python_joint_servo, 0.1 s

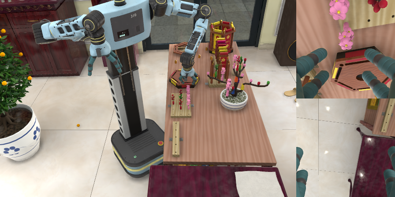R joints 131 56 -107 95 114 -105 -23, 455 -287 569, 0 0 -100, 47 88 0, 112, tips 19 -66 131, 19 66 131, -19 66 131, -19 -66 131. L joints 62 65 -112 116 58 -72 107, 265 310 124, -21 22 -95, -73 -69 0, 50, tips 19 33 131, 19 -33 132, -19 -33 132, -19 33 132. Torso joints 868. Base. Camera 1416 -566 1197, -69 34 -64, 51 86 -9
right.servo_j([2.279, 0.981, -1.876, 1.662, 1.982, -1.826, -0.402])
right.gripper.move(0.112)
right.move_thumb(0.019, -0.066, 0.131)
right.move_index(0.019, 0.066, 0.131)
right.move_middle(-0.019, 0.066, 0.131)
right.move_ring(-0.019, -0.066, 0.131)
left.servo_j([1.084, 1.135, -1.960, 2.033, 1.021, -1.258, 1.863])
left.gripper.move(0.050)
left.move_thumb(0.019, 0.033, 0.131)
left.move_index(0.019, -0.033, 0.132)
left.move_middle(-0.019, -0.033, 0.132)
left.move_ring(-0.019, 0.033, 0.132)
torso.move(0.868)
base.move(0.000, 0.000, 0.000)

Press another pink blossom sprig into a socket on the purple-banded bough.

right.servo_j([2.279, 0.982, -1.876, 1.663, 1.982, -1.826, -0.402])
left.servo_j([1.032, 1.081, -1.969, 1.957, 0.989, -1.202, 1.877])
left.gripper.move(0.049)
left.move_index(0.019, -0.033, 0.131)
left.move_middle(-0.019, -0.033, 0.131)
left.move_ring(-0.019, 0.033, 0.131)
